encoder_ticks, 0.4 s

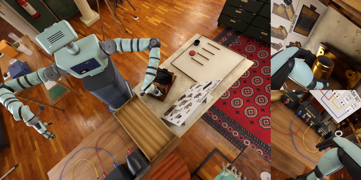R joints 43 104 -23 123 -111 68 -164, 459 -341 321, 0 0 -100, 98 17 0, 81, tips 13 -10 103, 18 89 104, 3 90 105. L joints 61 82 -71 108 98 -104 103, 409 418 105, -56 10 -82, -71 -57 41, 46, tips 13 -10 105, 20 -68 105, 5 -68 105. Torso joints 215. Base. Camera 788 295 1037, -45 -3 -89, 34 92 -20
2535,3236,1782,3446,784,2817,179,81,13,-10,103,18,89,104,3,90,105,2738,2986,1241,3278,3162,864,3224,46,13,-10,105,20,-68,105,5,-68,105,215,0,0,2048

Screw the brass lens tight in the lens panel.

2536,3235,1781,3446,783,2818,179,81,13,-10,103,18,89,104,3,90,105,2701,2962,1155,3475,2859,647,3689,52,13,-7,105,20,-71,105,5,-71,105,215,0,0,2048
